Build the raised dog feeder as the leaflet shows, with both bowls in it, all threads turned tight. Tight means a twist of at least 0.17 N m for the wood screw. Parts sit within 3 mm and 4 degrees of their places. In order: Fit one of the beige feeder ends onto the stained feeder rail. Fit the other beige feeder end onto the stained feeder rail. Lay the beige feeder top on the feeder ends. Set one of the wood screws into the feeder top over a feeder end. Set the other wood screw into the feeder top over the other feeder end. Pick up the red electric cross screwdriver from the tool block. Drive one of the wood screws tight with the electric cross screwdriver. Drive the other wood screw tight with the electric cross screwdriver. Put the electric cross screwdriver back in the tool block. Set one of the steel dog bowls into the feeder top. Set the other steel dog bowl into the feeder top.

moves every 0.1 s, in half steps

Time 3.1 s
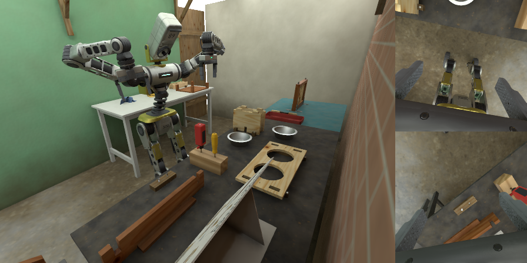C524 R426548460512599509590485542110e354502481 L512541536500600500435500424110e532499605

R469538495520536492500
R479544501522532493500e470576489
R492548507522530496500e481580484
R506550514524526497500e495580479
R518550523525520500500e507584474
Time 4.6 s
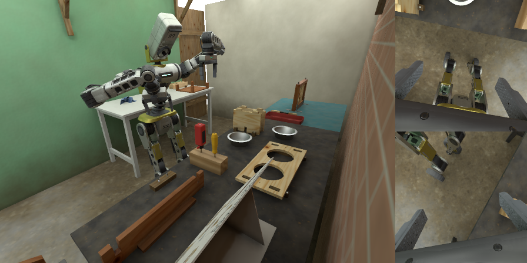C524 R448572481505592538600492505110e376546461 L513541536500600500435500424110e532499605

R527500526490496511500e548488486
R521500520491496509500e541490490
R518498514492496507500e538492493
R512498511495498504500e527496496
R508498506496500503500e513496498
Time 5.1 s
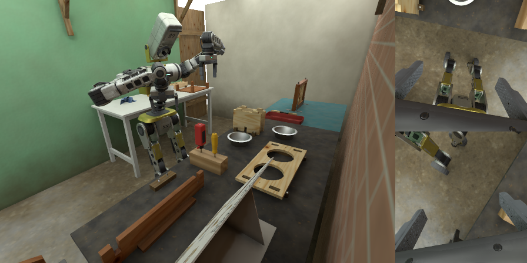C524 R453572486498595531600500508110e386543458 L513541536500600500435500424110e532499605

Re507496499
R500500500
hold
hold
L509506505502488501500
L522514509501472503497
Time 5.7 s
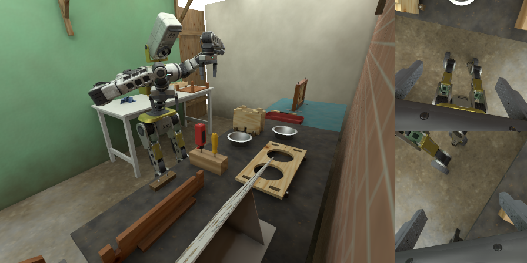C524 R453572486498595531600500508110e387543458 L513541536500600500436500423110e532499605

L539524516503452504500
L552532522502438505492
L557536525502430505500e512516538
L559536526503428508493e509514539
L558536523501428507500
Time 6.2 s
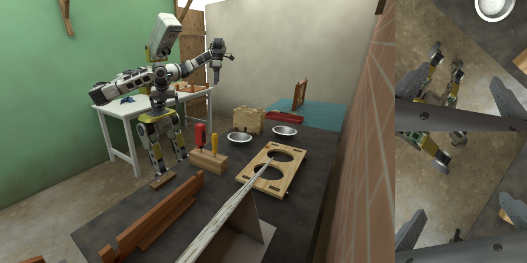C524 R453572486498595531600500508110e387543458 L526549542494600501489500401092e535503613

L558536523499428506492
L558536523499428506500
L559536522499428506492
L560536522497428505500e506518537
L561536521495428506493e503516538
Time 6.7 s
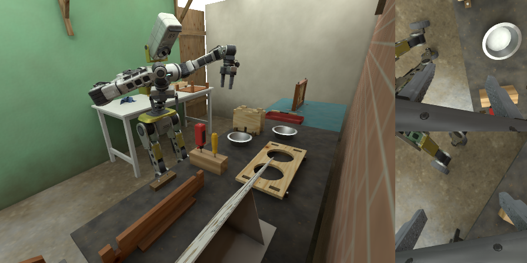C524 R453572486498595531600500508110e387543458 L540558548490599495547500412076e537509623

L561536521495428506500
L560536522495428504492
L561536521494428503500
L561536521495428502492
L563536522493426501500
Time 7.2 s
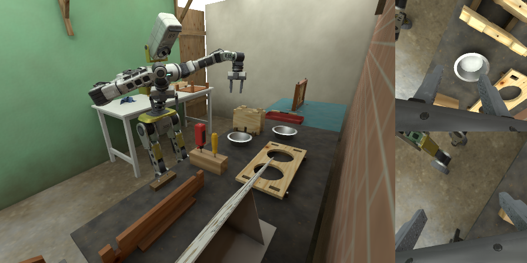C524 R453572486498595531600500508110e387543458 L557568554492598483592500461053e538514632

L565536523493426501497e498512526
L565536523493428501500e496506521
L565534523494428499500
L564536524493428496500
L564536524493428496500
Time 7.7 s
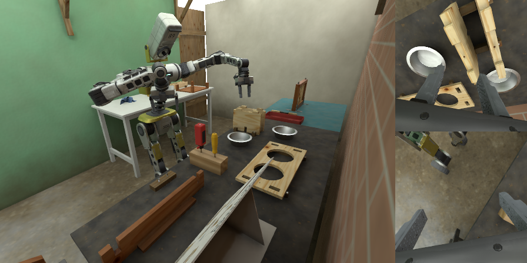C524 R453572486498595531600500508110e387543458 L574578560507597476596500528050e538517637

L563540526493428496500
L560540522496432495500e505522498
L546542520497448496500
L533538515497464496500
L517524507498482499500
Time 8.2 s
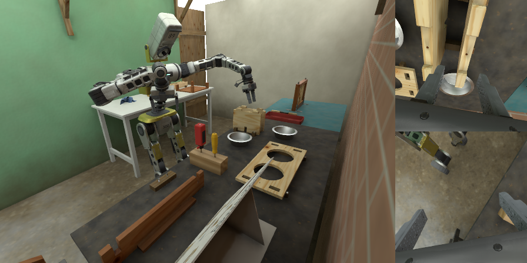C524 R453572486498595531600500508110e387543458 L590589566523595481564500577050e539522637

L504508502498494499500
hold
L500498500
L502502501
L500520500
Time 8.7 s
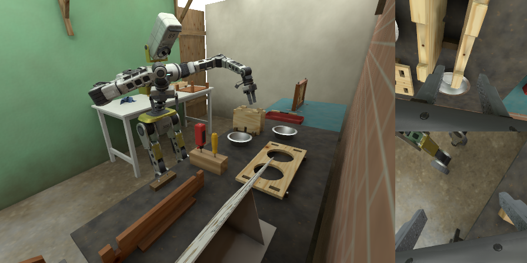C524 R453572486498595531600500508110e387543458 L590590566524595480562500579050e539523637

L500540500
L503566499502500501500
L503584499e509536482
L500576500e507534486
L499554502e505524491
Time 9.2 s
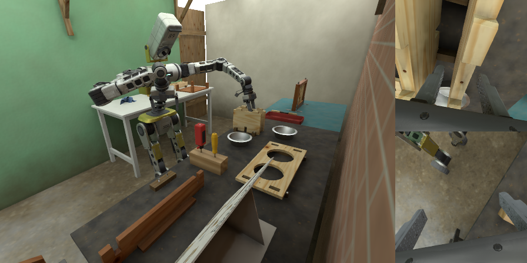C524 R453572486498595531600500508110e387543458 L591607566524595481562500579050e541529633

L500528500e502514496
L500512500
L500504500
hold
hold
L500498500500500500460
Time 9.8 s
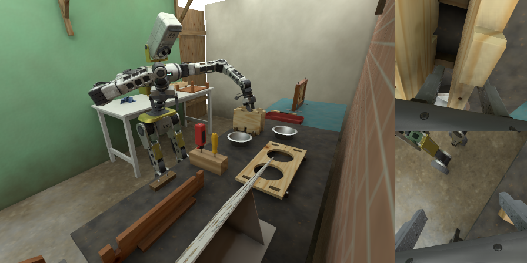C524 R453572486498595531600500508110e387543458 L590612566524595481562500579050e541531633

L500498500500500500460
L500500500500500500460
L500500500500500500479
hold
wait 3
L500484500
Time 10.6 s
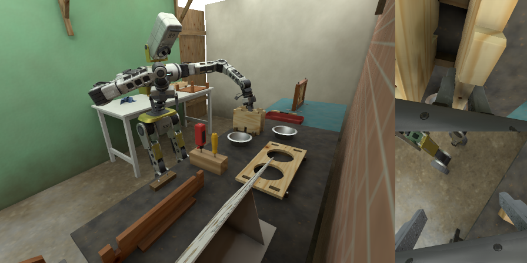C524 R453572486498595531600500508110e387543458 L590611566524595481562500579018e541531633

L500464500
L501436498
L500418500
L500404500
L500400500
